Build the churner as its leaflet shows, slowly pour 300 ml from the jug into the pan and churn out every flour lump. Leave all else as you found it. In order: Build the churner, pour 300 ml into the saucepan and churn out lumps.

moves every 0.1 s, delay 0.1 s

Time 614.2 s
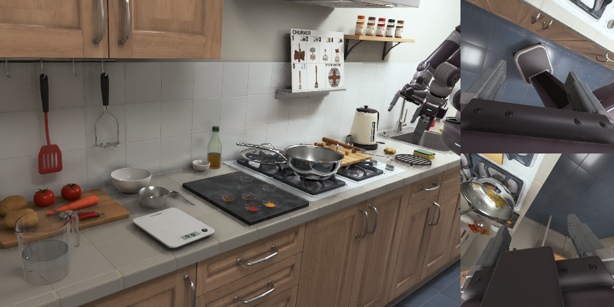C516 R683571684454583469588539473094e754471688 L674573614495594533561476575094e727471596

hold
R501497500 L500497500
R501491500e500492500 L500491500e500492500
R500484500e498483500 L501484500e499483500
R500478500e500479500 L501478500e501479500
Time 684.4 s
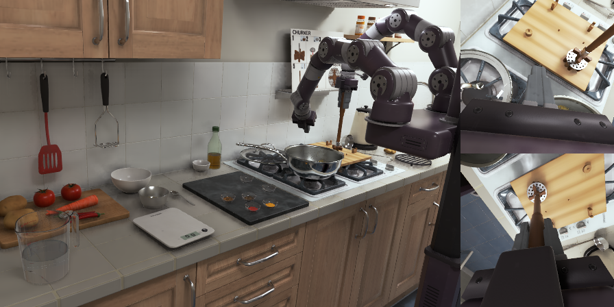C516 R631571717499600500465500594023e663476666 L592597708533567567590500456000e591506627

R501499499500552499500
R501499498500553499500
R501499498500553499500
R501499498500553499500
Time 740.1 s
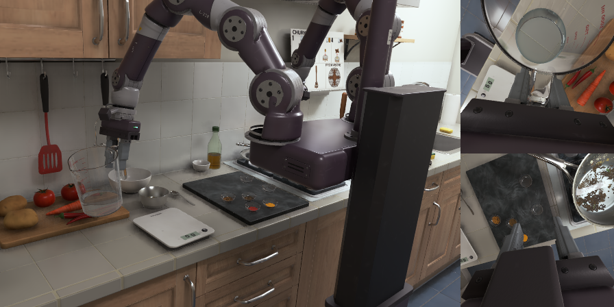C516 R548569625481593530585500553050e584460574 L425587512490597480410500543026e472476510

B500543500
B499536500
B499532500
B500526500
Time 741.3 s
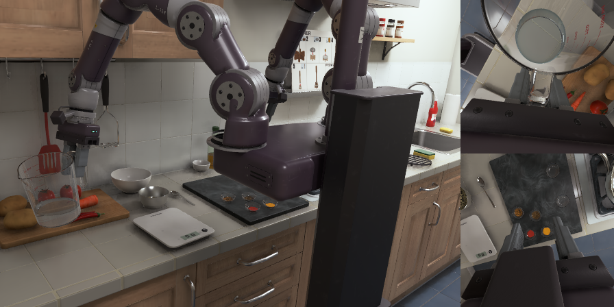C516 R529569609481593530585500553050e562460555 L406587496490597480410500543026e450476491

L499512498497500501500
L498526497495501502500
L497533497494501503500
L498535497494501503500
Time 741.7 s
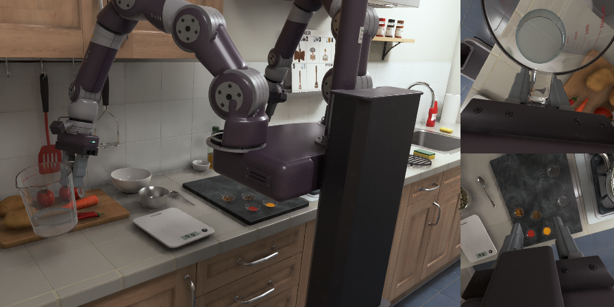C516 R528569608481593530585500553050e562460555 L404595495488596475410500544026e448481493

L498537497494501503500
L497536496494501503500
L497533495494501503500
L498529496495501503500
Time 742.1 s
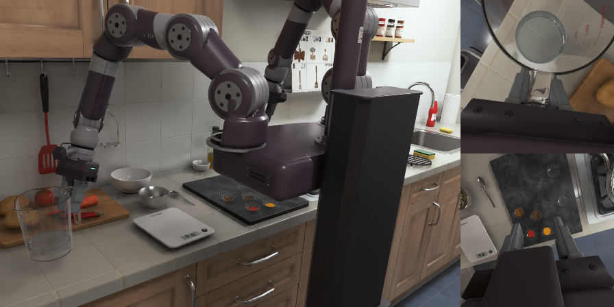C516 R528569609481593530585500553050e562460555 L402612493484593467411500545026e442496498

L499523498496501503500
L500517498496501502500
L500513499
L501511500
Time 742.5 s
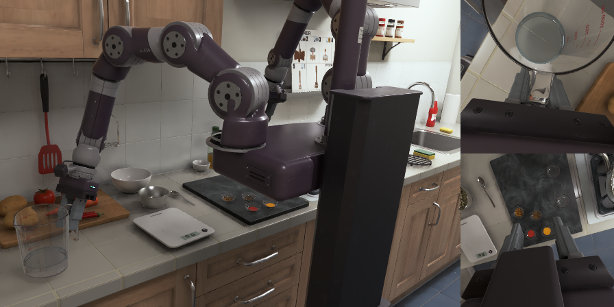C516 R528569609481593530585500553050e562460555 L401623492481591463411500546026e440507500

L502509500
L502507499
L501503500
L502501500
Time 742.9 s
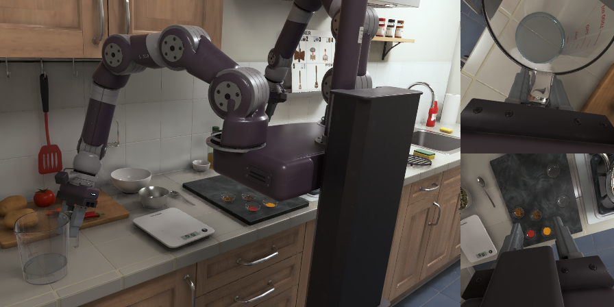C516 R528569609481593530585500553050e562460555 L401627492480590462411500546026e439512501

hold
hold
L502502500501500499518
hold
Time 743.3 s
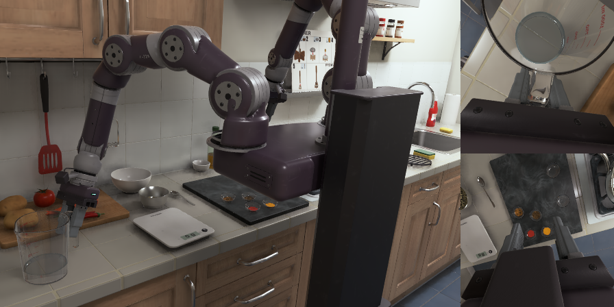C516 R528569609481593530585500553050e562460555 L401627492480590462411500546032e439512501

L501500499
hold
L502493501
L504484505
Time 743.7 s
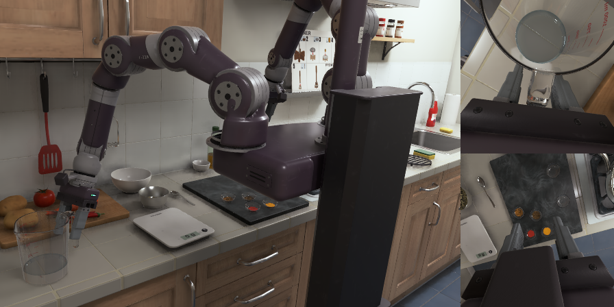C516 R528569609481593530585500553050e562460555 L401627492481591462411501546044e439512501

L504472506500500500505
L503461504
L502453499500500500508
L500450493499500500500
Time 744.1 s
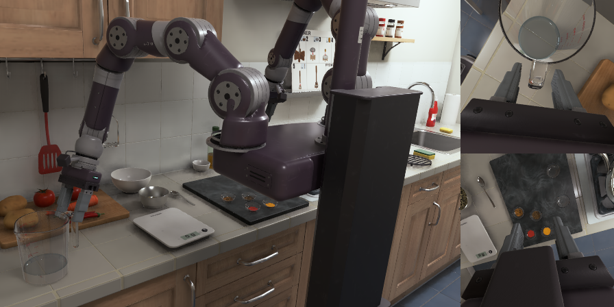C516 R528569609481593530585500553050e562460555 L402613494480591463412500547057e442502501

L498451488498499500509
L496453485498499501500
L496461486498500501504
L498471489498500500500
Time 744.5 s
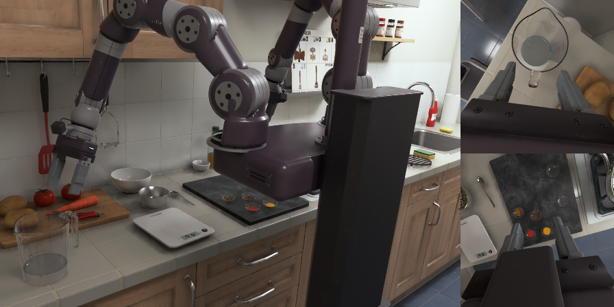C516 R528569609481593530585500553050e562460555 L400593489479590461411499546070e447486496

L499483493
L500492496
hold
hold
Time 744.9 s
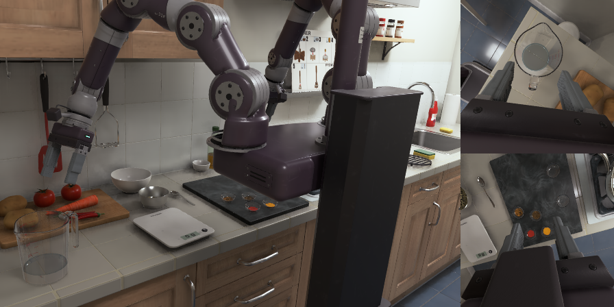C516 R528569609481593530585500553050e562460555 L399587487479589460411500546070e450480494

hold
B500498500
B500493500
B500485500
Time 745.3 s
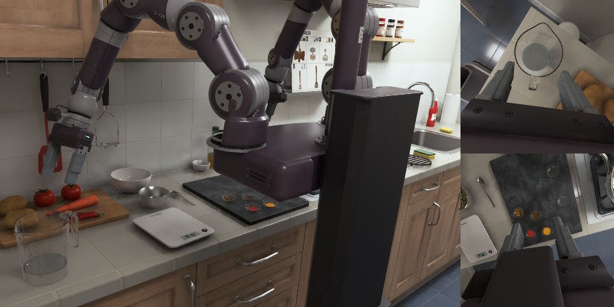C516 R529569609481593530585500553050e562460556 L400587487479589460411500546070e450480494

B500477500
B500470500
B501463500
B501455500
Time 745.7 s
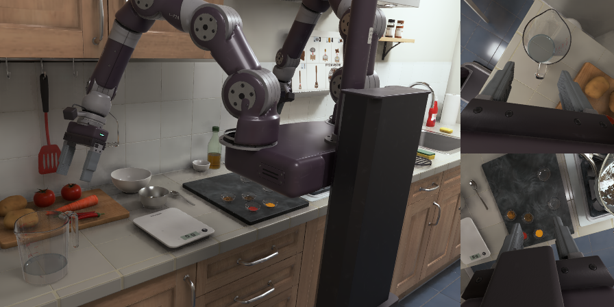C516 R537569616481593530585500553050e569460562 L408587494479589460411500546070e457480500

L501499500 B500449500
B500444501
B501440501
B501436500
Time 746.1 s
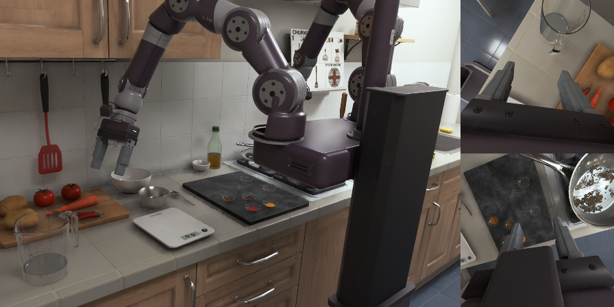C516 R555569631481593530585500553050e586460576 L426587509479589460411500546070e474480514

B500433500
B500432500
B501430500
B501429501
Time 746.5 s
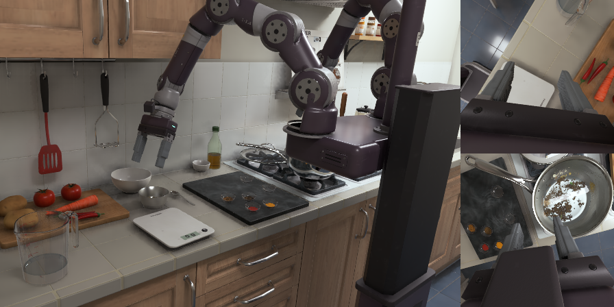C516 R578569650481593530585500553050e608460594 L449587528479589460411500546070e496480532

B500431501
B500432500
B501435500
B501439500
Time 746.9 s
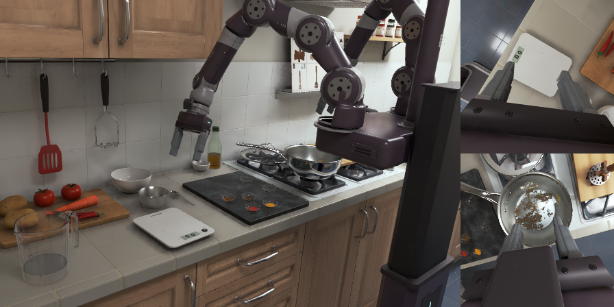C516 R601569670481593530585500553050e632460614 L472587548479589460411500546070e520480552

B500442500
B500447500
B500453500
B500460500
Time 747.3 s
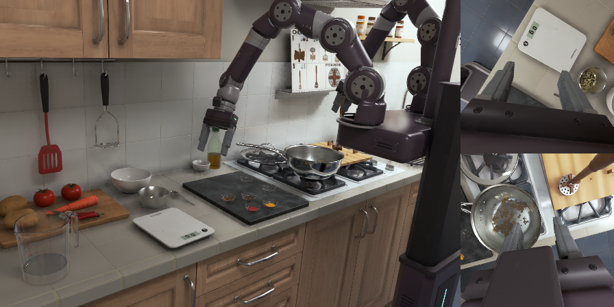C516 R620569686481593530585500553050e651460631 L491587564479589460411500546070e539480569

B501467501
B501475501
B500482500
B500489500
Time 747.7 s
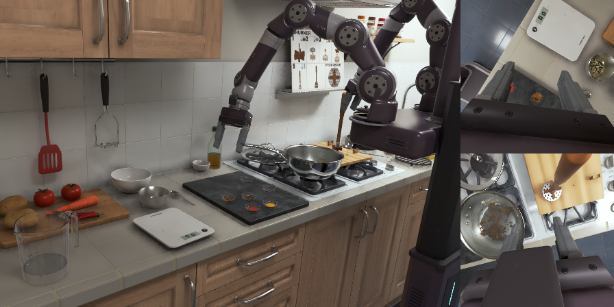C516 R630569695481593530584500554050e662460641 L502587573479589460411500546070e550480578

hold
hold
hold
hold
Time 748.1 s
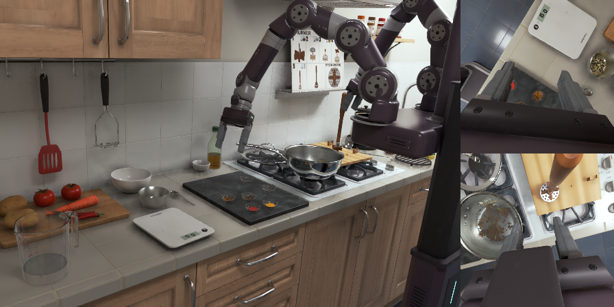C516 R631569696481593530584500554050e665460643 L503587573479589460411500546070e553480580

hold
hold
R504500506497501499500
R504500512494503497503
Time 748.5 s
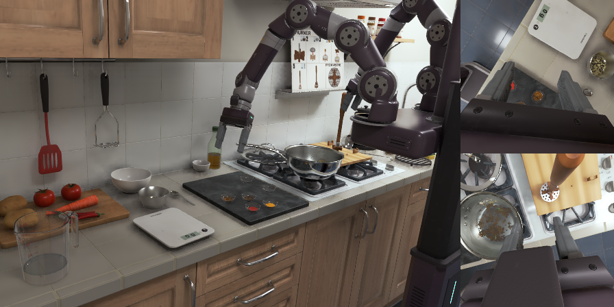C516 R631569696481594529585500553050e665460643 L503587573479589460411500546070e553480580

R505500519492504495500
R506500523490505493500
R506500524489505493500
R504501524490505493500
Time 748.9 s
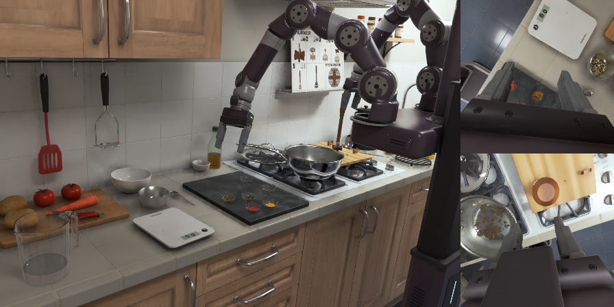C516 R633569706491599514588501547053e662464654 L502587573479589460411500546070e553480580

R499502523492503494500
R495502521493501495497
R493501518494500497500
R493501514496500498500
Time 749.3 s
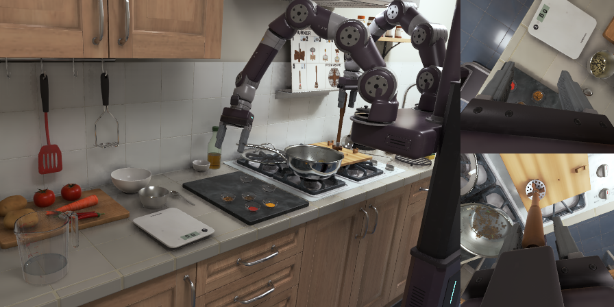C516 R632570715498600503590500545050e658469662 L503587573479589460411500546070e553480580

R496501507498500499500
hold
hold
hold
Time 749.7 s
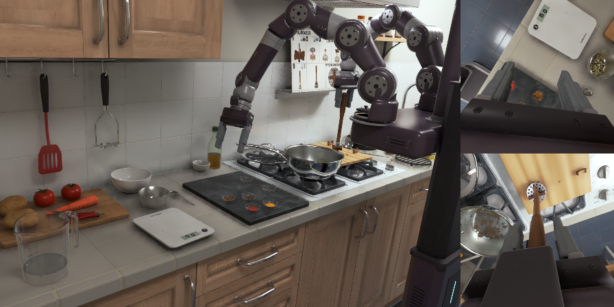C516 R631571718500600499589500545050e656474667 L503587573479589460411500546070e553480580

hold
R502499497500500500482
R502499495500500500460
R502499496500500500465
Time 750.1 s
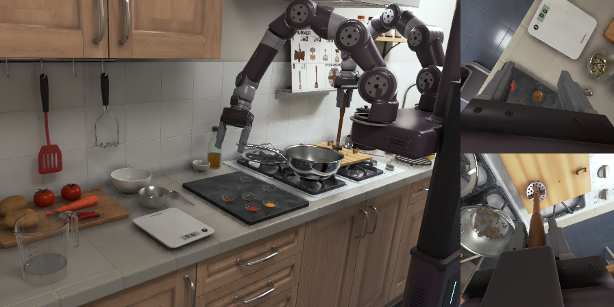C516 R631570717500600500589500545023e656473666 L503587573479589460411500546070e553480580

hold
hold
hold
hold
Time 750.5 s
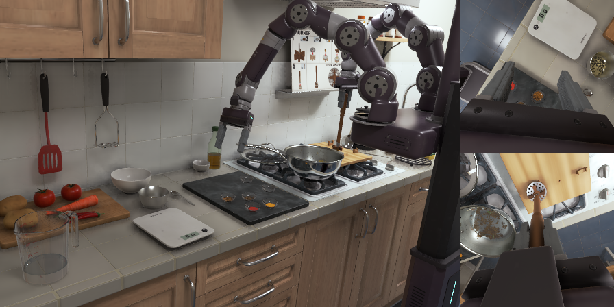C516 R631570717499600500589500545023e657472666 L503587573479589460411500546070e553480580

R501495499
R501489499
R501485499
R502484496501501500500
